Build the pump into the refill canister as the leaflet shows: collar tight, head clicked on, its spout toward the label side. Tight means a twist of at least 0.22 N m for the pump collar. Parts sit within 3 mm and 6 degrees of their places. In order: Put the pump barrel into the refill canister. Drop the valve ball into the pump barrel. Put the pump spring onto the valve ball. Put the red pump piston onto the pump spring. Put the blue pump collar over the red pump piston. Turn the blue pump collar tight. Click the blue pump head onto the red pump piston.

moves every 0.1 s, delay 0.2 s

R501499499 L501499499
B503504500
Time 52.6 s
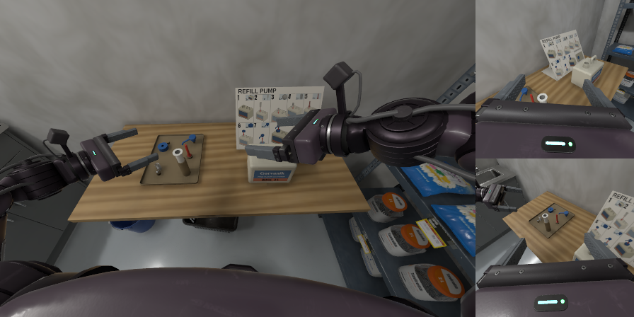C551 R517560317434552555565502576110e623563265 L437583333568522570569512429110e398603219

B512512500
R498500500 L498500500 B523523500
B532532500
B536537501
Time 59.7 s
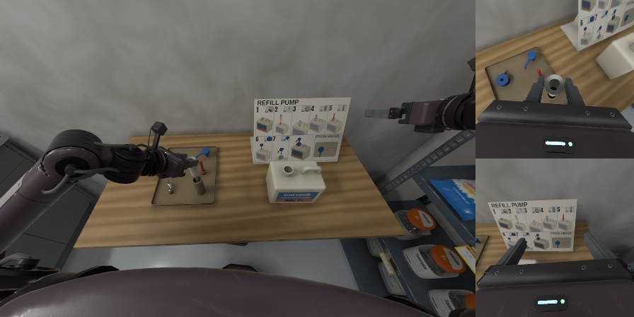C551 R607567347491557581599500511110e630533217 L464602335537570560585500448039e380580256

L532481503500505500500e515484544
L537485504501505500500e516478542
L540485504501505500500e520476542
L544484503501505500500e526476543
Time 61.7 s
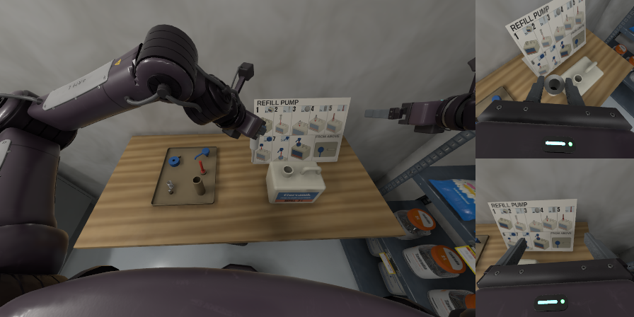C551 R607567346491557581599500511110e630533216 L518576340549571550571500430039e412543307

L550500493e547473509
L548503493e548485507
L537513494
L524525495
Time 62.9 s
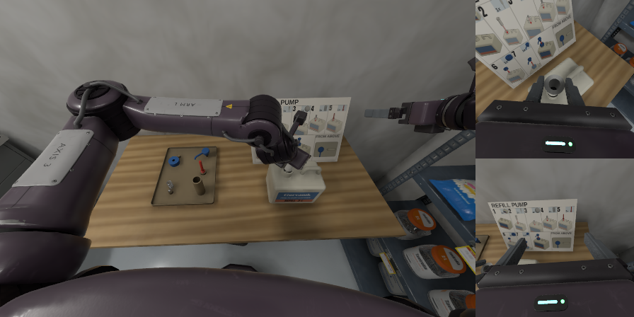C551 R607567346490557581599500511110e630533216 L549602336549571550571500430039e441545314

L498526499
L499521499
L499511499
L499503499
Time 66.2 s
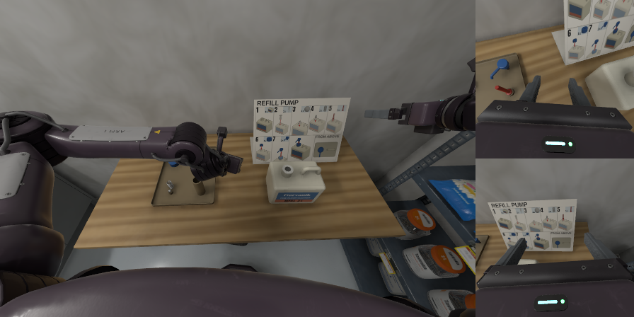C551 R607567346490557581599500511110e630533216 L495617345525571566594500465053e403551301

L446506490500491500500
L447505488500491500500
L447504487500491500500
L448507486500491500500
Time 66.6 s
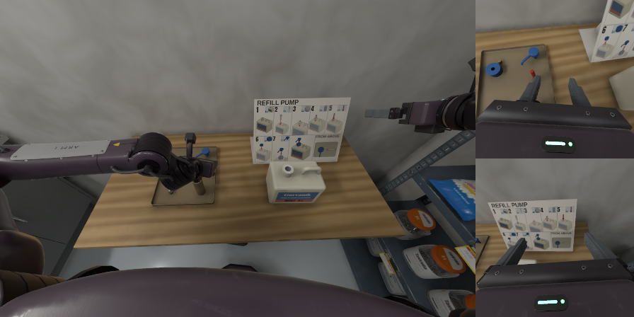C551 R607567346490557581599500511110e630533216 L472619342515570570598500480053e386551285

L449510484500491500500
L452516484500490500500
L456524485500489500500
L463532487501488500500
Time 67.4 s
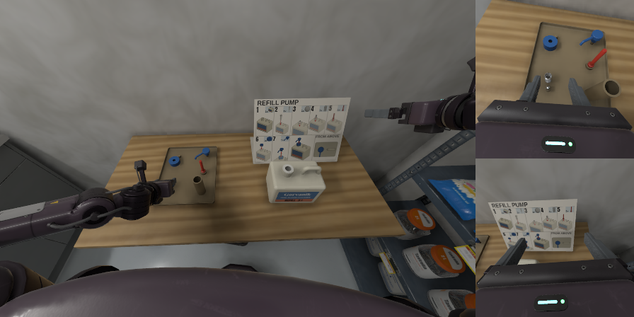C551 R607567347490557581599500511110e631533217 L433636332492570571599500511053e372552250

hold
L500500498
L500499498
L500500499500499500500
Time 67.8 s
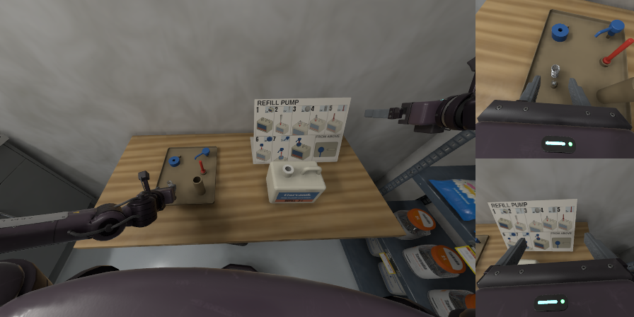C551 R607567346491557581599500511110e630533216 L430645330488570570598500518053e373555255

hold
L500499499500500500500
L499504502500501500476
L498512508
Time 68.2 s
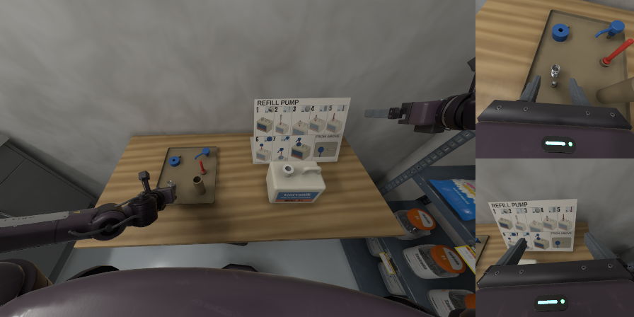C551 R607567347491557581599500511110e630533217 L430645330487570570598500519053e373555256

L498518510e505506519
L499519506
L499514502
hold
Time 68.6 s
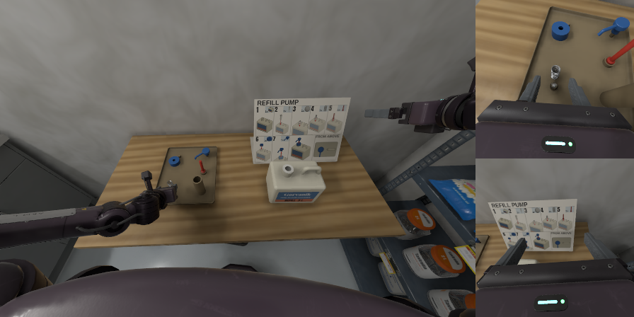C551 R607566347491557581599500511110e630533217 L430650333487570570598500518053e374557260

L500500498
hold
hold
hold
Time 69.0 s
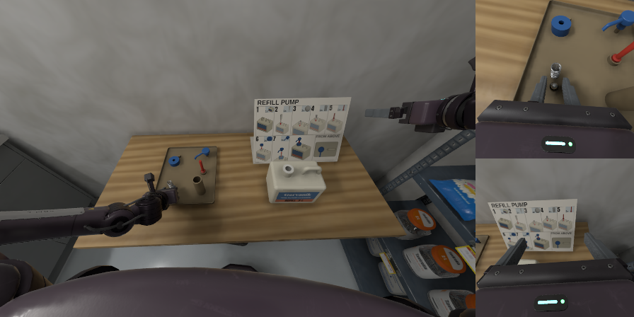C551 R607566346491557581599500511110e630533217 L430653334487570570598500518029e375558263

hold
hold
hold
hold
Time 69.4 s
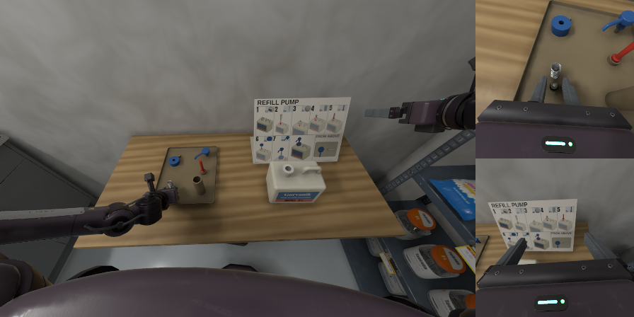C551 R607566347491557581599500511110e630533217 L430653334487570570598500518029e375558263

hold
L500500499
hold
hold
hold
L500500498500500500481
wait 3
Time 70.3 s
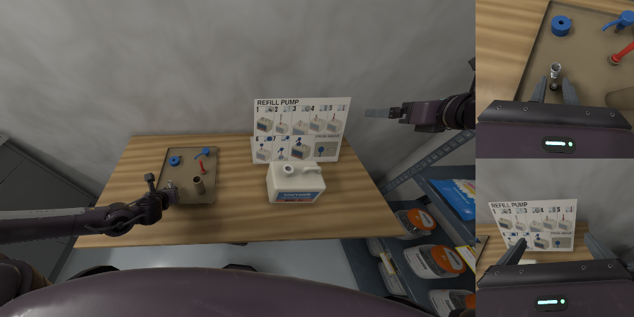C551 R607566346491557581599500511110e630533217 L430654334487570570598500518029e375558263

hold
hold
hold
L500500499501500500496
hold
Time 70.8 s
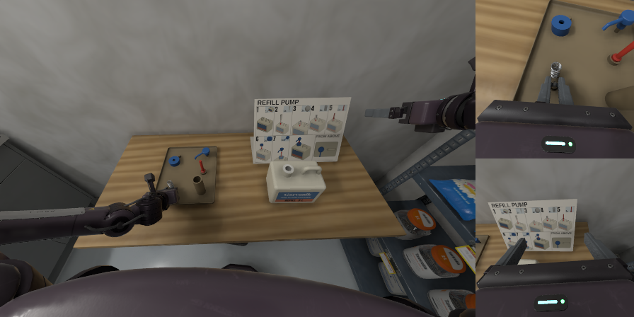C551 R607566346491557581599500511110e630533217 L430654334487570570598500518013e375558263

hold
hold
L500489499499501500500
L502476500499503500500
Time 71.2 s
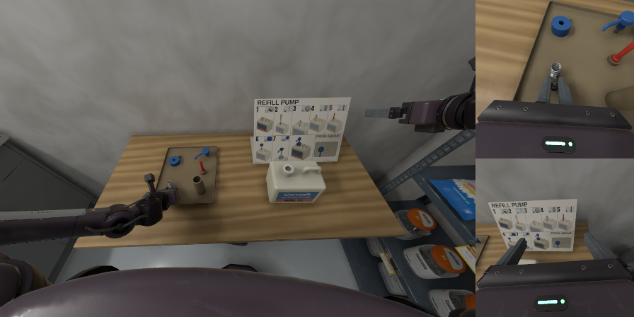C551 R607566347491557581599500511110e630533217 L430654334487569571598500518013e375558264

L507464502500507500500
L515459504501510500500
L525461508500511500500
L535467511500511500500
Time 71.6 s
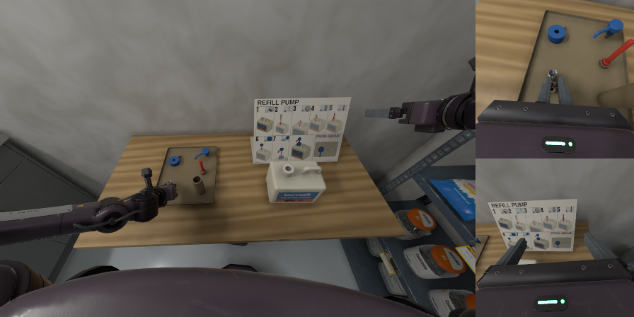C551 R607566346490557581599500511110e630533216 L432644334491570571599500512013e373554256

L542476513500511500500
L546483514500510500500
L547487512500509500500
L548490510500509500500
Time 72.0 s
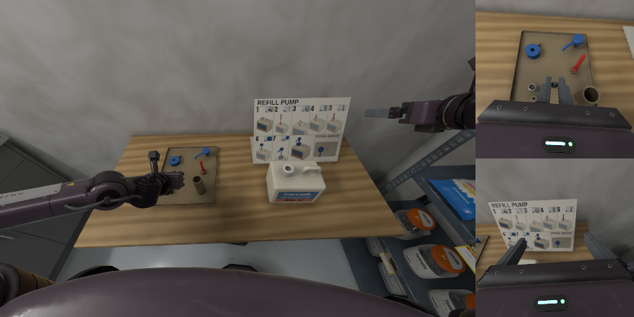C551 R607566347491557581599500511110e631533217 L446630339503570572600500495013e374553261

L550490508500509500500e527502549
L550490507499509500500e530500546
Re501502503 L550490505500510500500e532499540
L550490503500510500500
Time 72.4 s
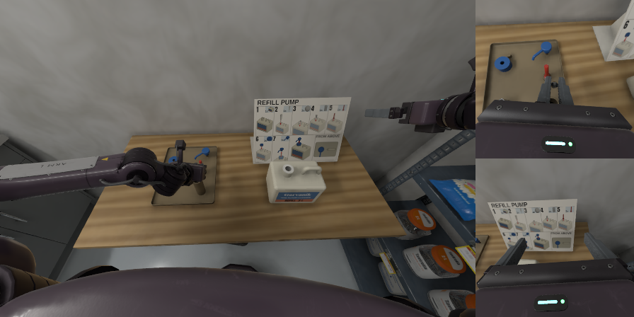C551 R607567346491557581599500511110e630533216 L468625344513570571598500481013e383555281

L549489501500510500500
L550489499500510499500
L550489497500510499500
L549488494500511500500e535497523
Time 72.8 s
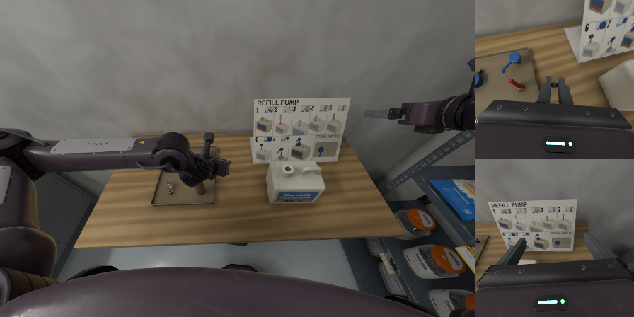C551 R607567346491557581599500511110e630533216 L490621346523570567594500467013e398555297

L548488492500511500500e535495520
L548489490500511500500e535497517
L547489487500510500500e536498515
L542489486500510499500e531497510
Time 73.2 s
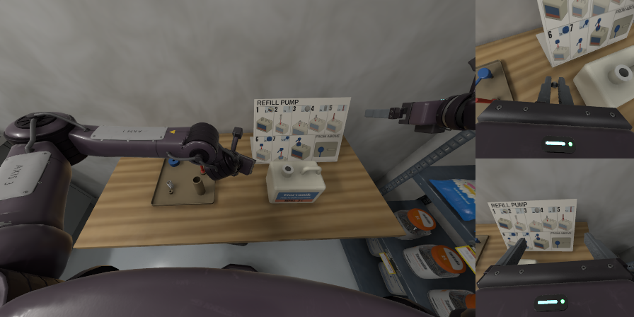C551 R607567346491557581599500511110e630533216 L513616344534570563588500452013e413554307

Re501503503 L533491488500508499500
L522494490500505500500
L510496494
L501499497500501499500
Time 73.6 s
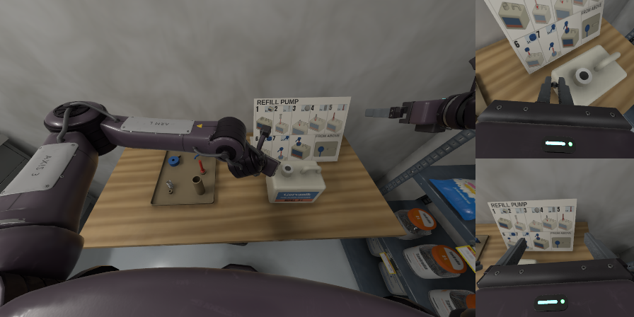C551 R607566346490557581599500511110e630533216 L531612339543570557580500440013e427552312

hold
hold
hold
L500499499
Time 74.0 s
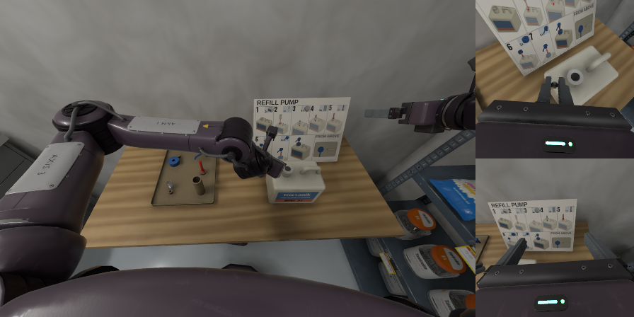C551 R607567346490557581599500511110e630533216 L534612338545570556579499438013e429552313

L506499498
L516500497
L525502497501500501500
L531503496
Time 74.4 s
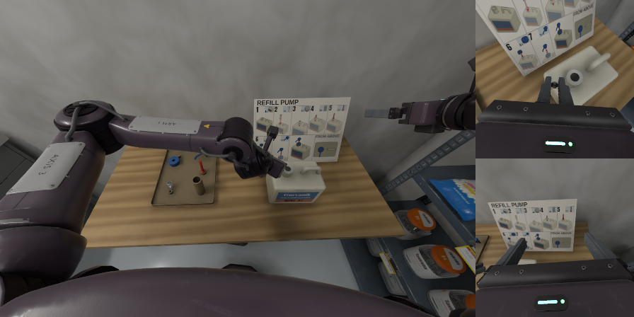C551 R607567346490557581599500511110e630533216 L535612337545570556579499438013e430552313

L527507496
L514511497
L503510499
L498505499
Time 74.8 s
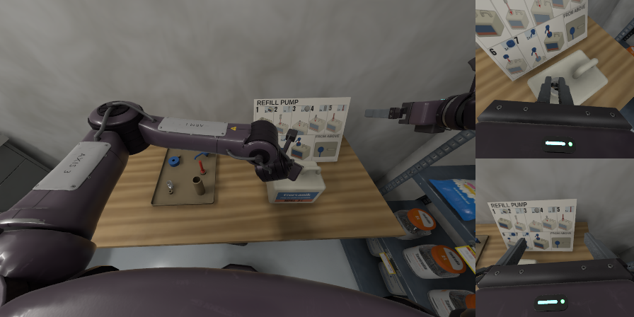C551 R607567346491557581599500511110e629533216 L547614336544570556579501438013e443554314

hold
hold
hold
L500499499500500500529
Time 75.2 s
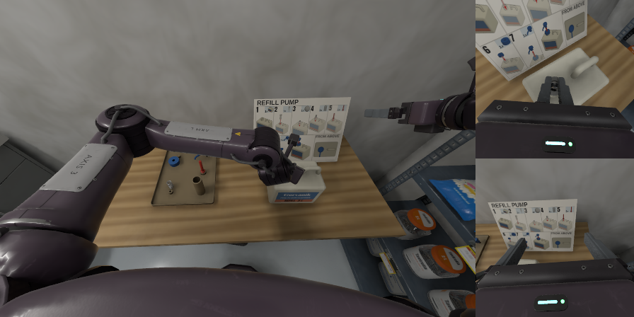C551 R606567346490557581599500511110e630533216 L549617336544570556579500438013e445556314

hold
hold
L498499499
hold
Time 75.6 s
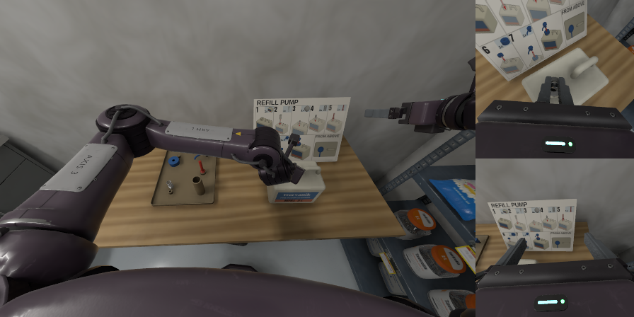C551 R607567346490557581599500511110e630533216 L549617336544570556579500438013e444556314

hold
hold
hold
L498493500500499500500
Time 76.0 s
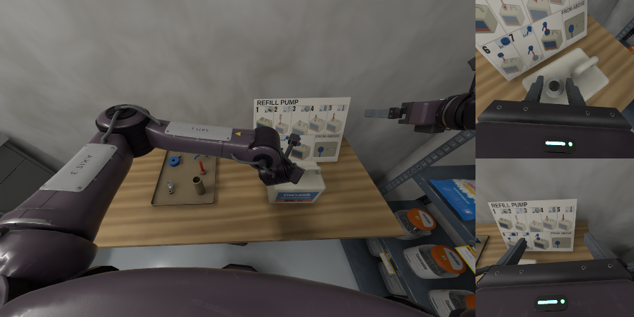C551 R607567346490557581599500511110e630533216 L549617336544570556579500438042e444556314

L496482500500497500500
L487481504499495500500
L470491512499492500500
L457500518499489500500
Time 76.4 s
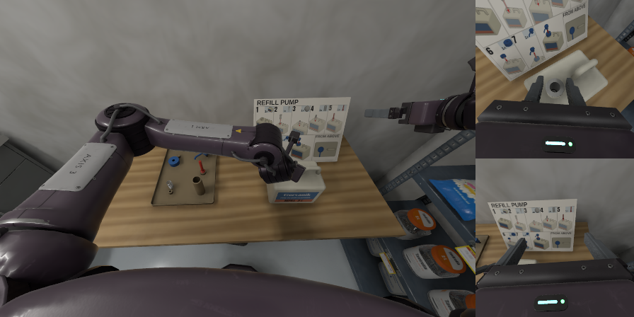C551 R607567346490557581599500511110e630533216 L548613336543570557580500440042e445554314

L452507518499489500500
L451511515499490500500
L450512512499490500500
L450511510499490501500
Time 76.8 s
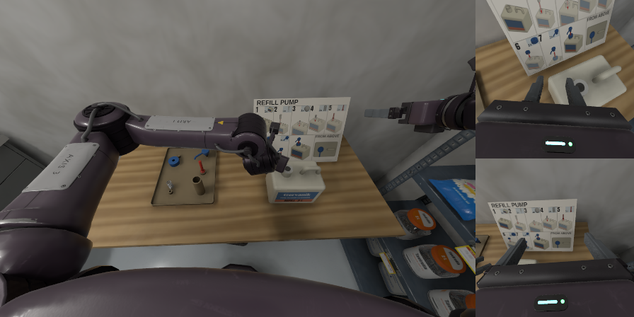C551 R606567346490557581599500511110e630533216 L532613343534571561588499452042e434554314

L449511508499490501500
R499499498 L449511505499490500500
L449511503499491500500e466500483
L449511501499491500500e466497482
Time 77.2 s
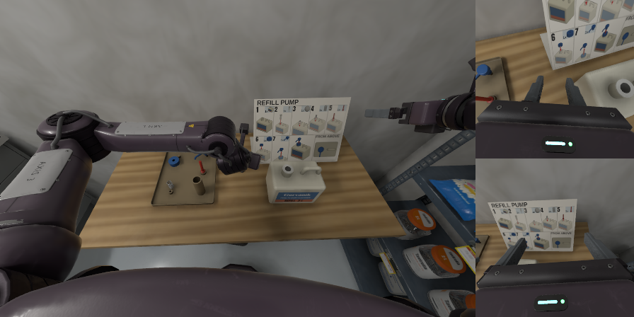C551 R607567346490557581599500511110e630533216 L510618349524572565594499465042e418556309

L448510500499491501500
L448510497499491501500
L449510495499491500500
L449510493499491500500
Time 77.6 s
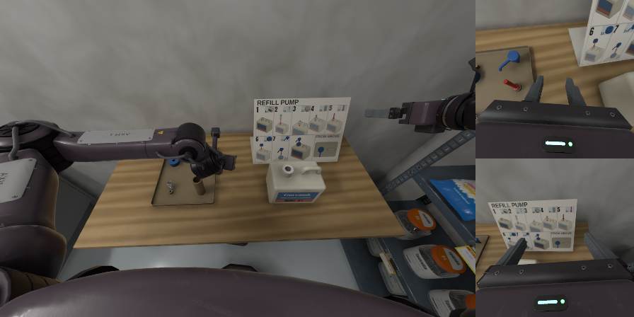C551 R607567346490557581599500511110e630533216 L488623350515573566598499479042e403556301

L449510492499491500500
L449510490499491500500
L449509489500492500500
L450509487500492501500
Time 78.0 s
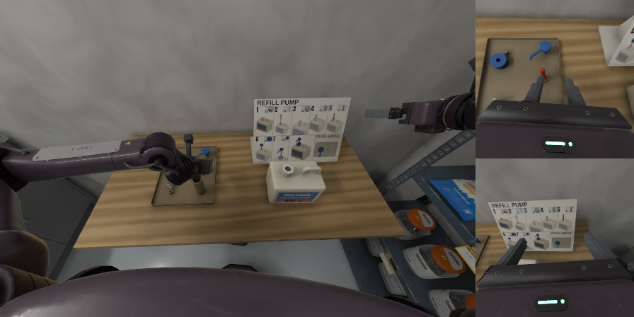C551 R607567346490557581599500511110e630533216 L466628348506575566600499493042e388556287

L450509486499492501500
L453512486499492500500
L457517486499492500500
L467519489499493500500
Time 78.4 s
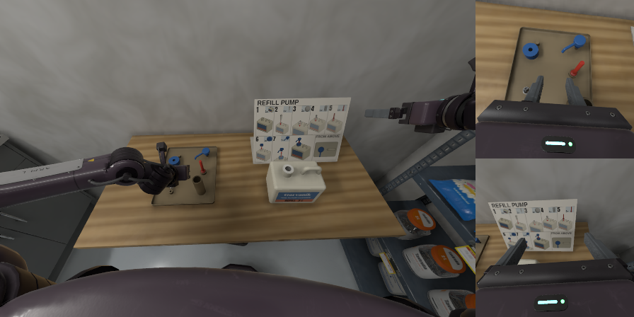C551 R607567346490557581599500511110e630533216 L444632343496575566600500505042e377554269

L482521493500494500500
L493516497500496500500
L498507499
hold
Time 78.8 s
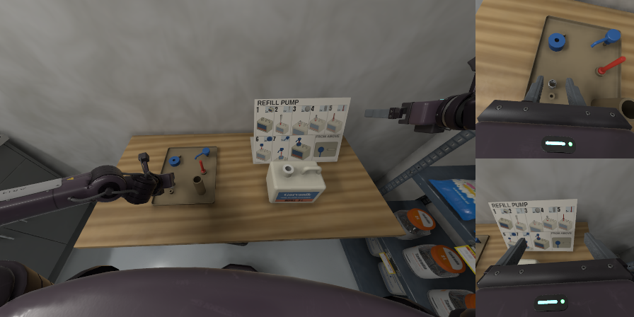C551 R607566347491557581599500511110e631533217 L430640339490576564599500516042e373554259

hold
hold
L499508503500500500493
L499517507
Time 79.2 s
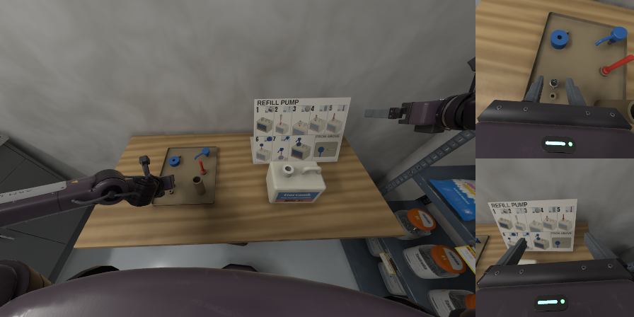C551 R607567346491557581599500511110e630533216 L429642338489576564598500518042e373554259

L499520505
L499518502e504504511
L499510499
hold
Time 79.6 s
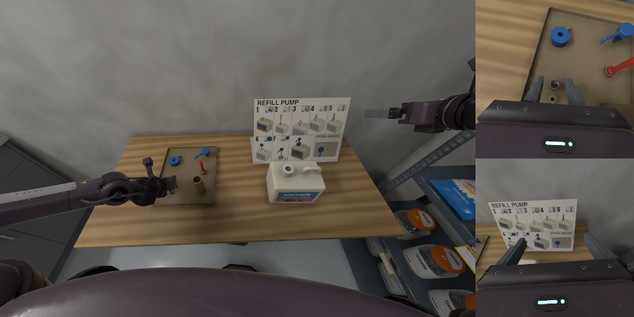C551 R607567346491557581599500511110e630533217 L429648341489576563598500518038e375556262

hold
L500499499
hold
hold
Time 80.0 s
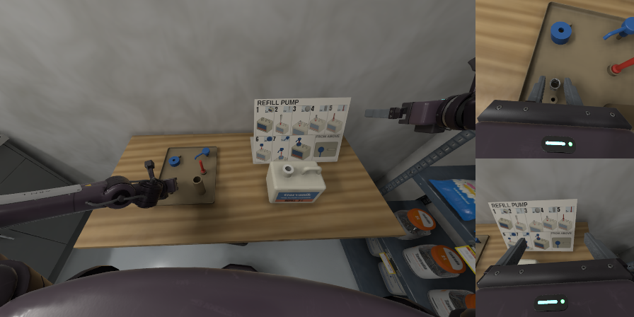C551 R607566346491557581599500511110e630533217 L429651341489576564598500518035e375556264

hold
hold
L500500499500500500480
hold
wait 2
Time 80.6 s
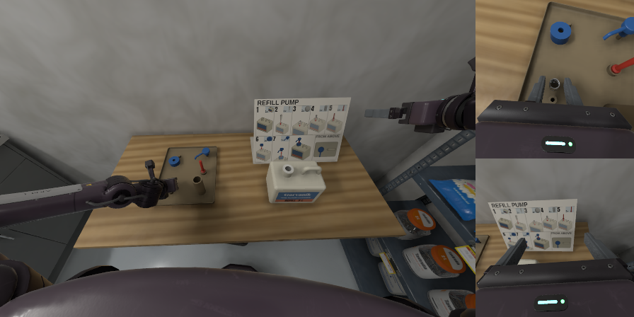C551 R607567346491557581599500511110e630533217 L429651341489576564598500518035e375556264

hold
hold
L499497499
L500487499501502500493
L503475500502504500504
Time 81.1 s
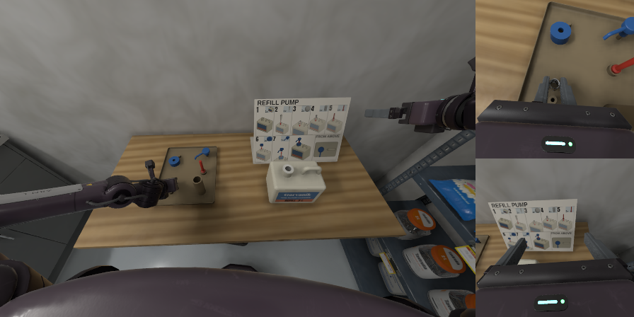C551 R607567346491557581599500511110e630533217 L429651341489576564598500518020e375556264

L510463501502508499500
L518456502502511499500
L530459504503512499500
L541466505503512499500
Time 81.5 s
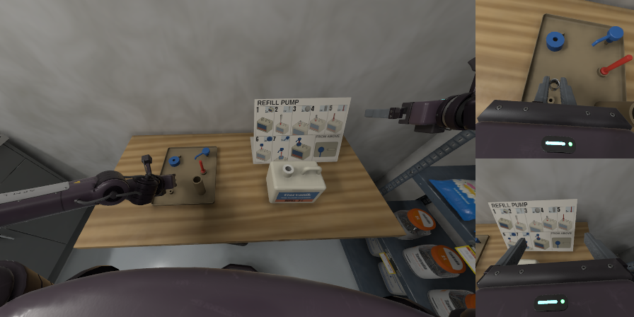C551 R607567346491557581599500511110e630533216 L431641341493575566599499511019e373554259

L548475506503512500500
L551483506503511500500e513502538
L553486504503510499500e517501542
L553487502503510499500
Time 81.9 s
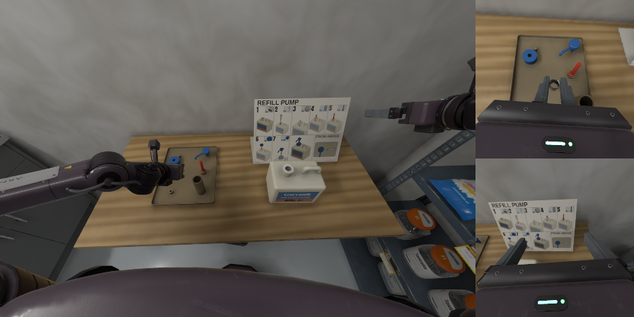C551 R607567347491557581599500511110e631533217 L448626344507572569600498492020e375553264

L553487500503511499500
L553487500503511499500
L553487499502511499500
L553487497502511499500e531499536
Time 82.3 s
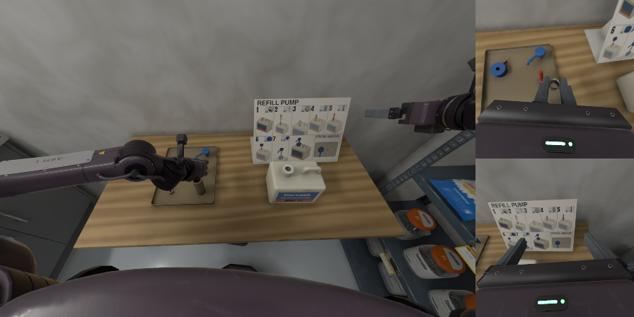C551 R607567346491557581599500511110e630533216 L471620345519569570597498476020e383554281

L553486496503510499500e535497534
L552487494503511499500
L552487493503511499500
L552486491503511499500
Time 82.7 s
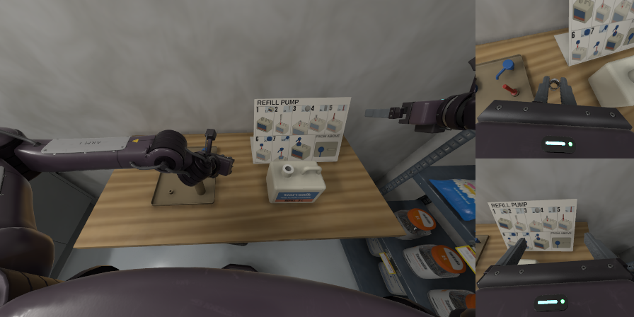C551 R607567346491557581599500511110e630533216 L495615344531566569592498460020e397554297

L550486490503511499500
L547487490503510499500e534496517
L537490490502508499500
L525492492501506499500
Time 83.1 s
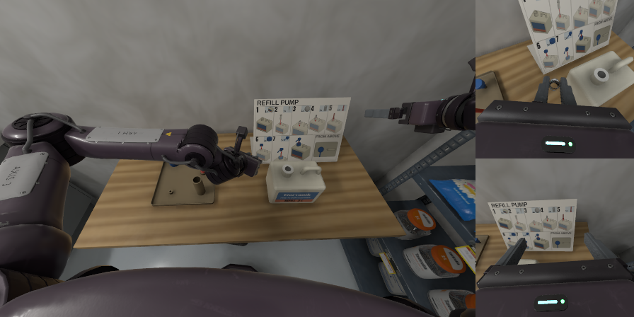C551 R607567346491557581599500511110e630533216 L518609341543563565584500446020e412554307

L512495496
hold
L498499499
hold
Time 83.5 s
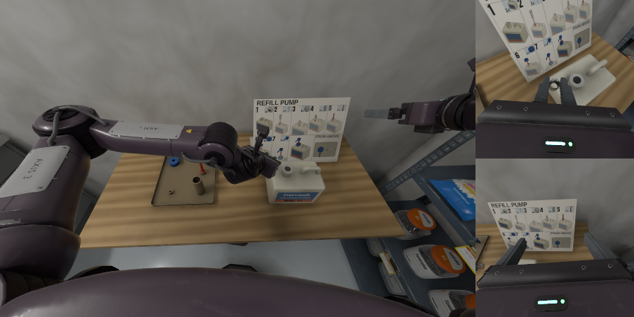C551 R607567346490557581599500511110e630533216 L531606338549561562579500438020e421553311

hold
hold
L509500497
L521500496
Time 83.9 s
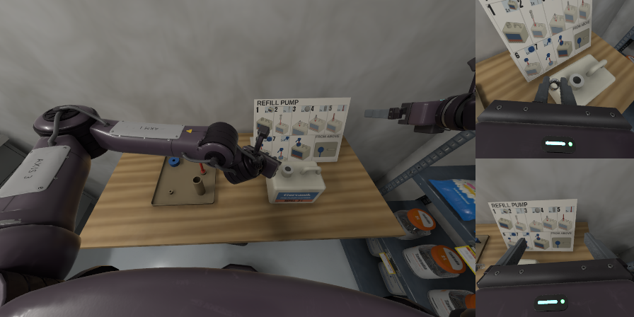C551 R607567346490557581599500511110e630533216 L531606338549561562579500438020e421553311

L531501494
L535502494
L528506495
L516508496
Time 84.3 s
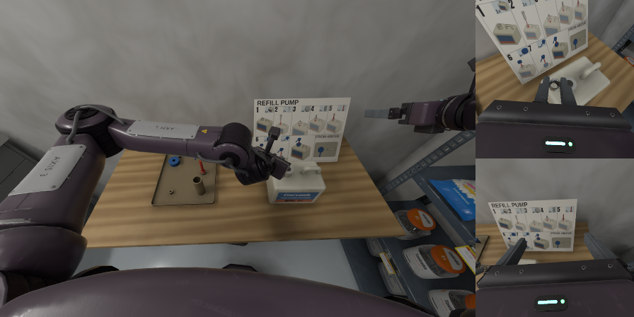C551 R607567346491557581599500511110e630533216 L539607337549561562579500438020e431555313

L505507497
L499505498
L496504497
L497502496500501501500
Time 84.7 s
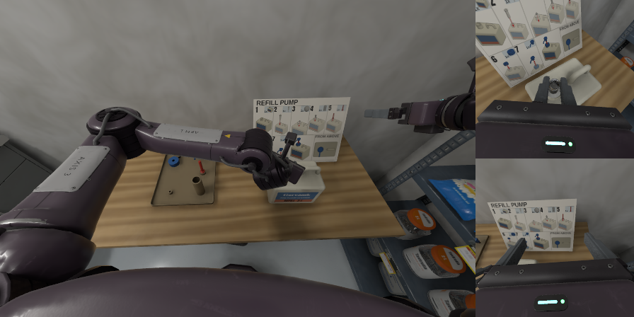C551 R606567346490557581599500511110e629533216 L548610335549561562579500438020e439557314

L499502498497501504500
L501502500493500506500
L502504502489499508500
L502504503488500509500
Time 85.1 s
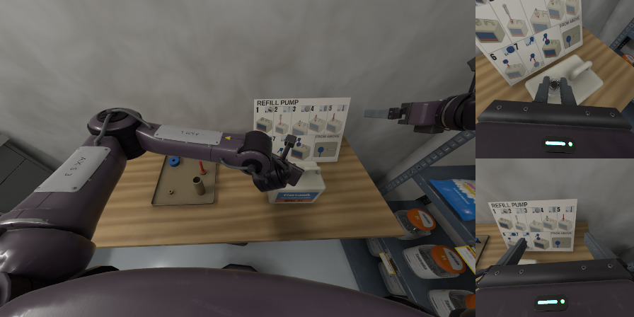C551 R607567346490557581599500511110e630533216 L548612335548563561578501438020e440557314

L500505502493500506500
L499507499
L498508498
L498506499
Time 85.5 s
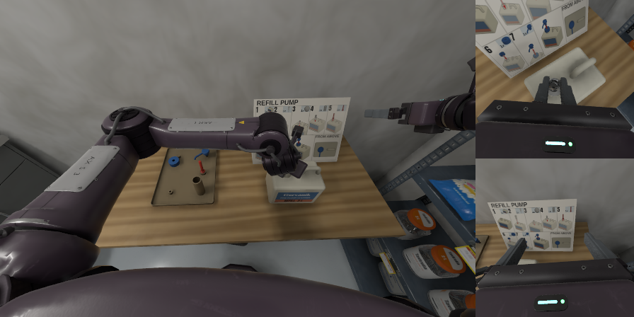C551 R607567346490557581599500511110e629533216 L548614336540576551578501438020e447557314

L498503499
hold
hold
hold
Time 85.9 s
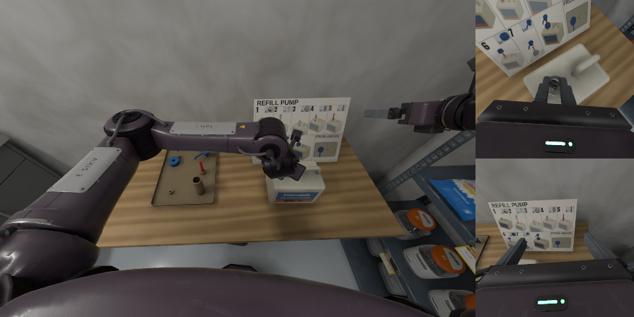C551 R606567346491557581599500511110e630533216 L548617336540576551579501438020e447558314

hold
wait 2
L498498500
hold
hold
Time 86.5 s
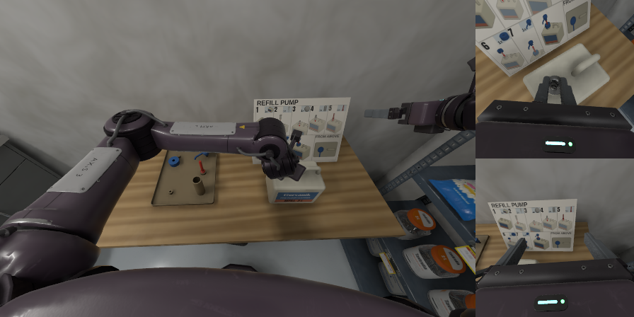C551 R607567346490557581599500511110e630533216 L548617336540576551578501438020e447558314

hold
L499499499500500500514
hold
hold
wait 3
